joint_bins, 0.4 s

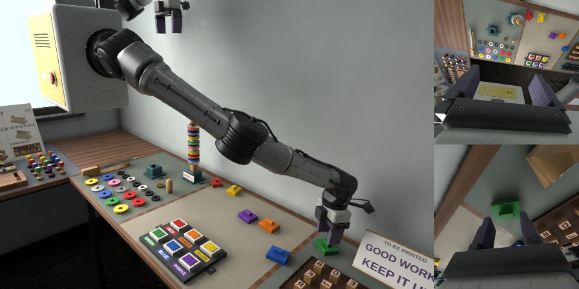R joints 31 57 -44 42 76 -64 9, 425 -682 57, 0 1 -100, -56 -83 0, 48. L joints 120 18 -78 109 124 -99 97, 340 0 638, 0 0 -100, 0 -100 0, 94. Torso joints 439. Base. Camera -303 -949 583, 65 68 -34, 73 -69 2

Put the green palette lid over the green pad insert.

128 128 128 127 128 128 127 131 128 128 128 128 128 128 128 255 128 128 128 128
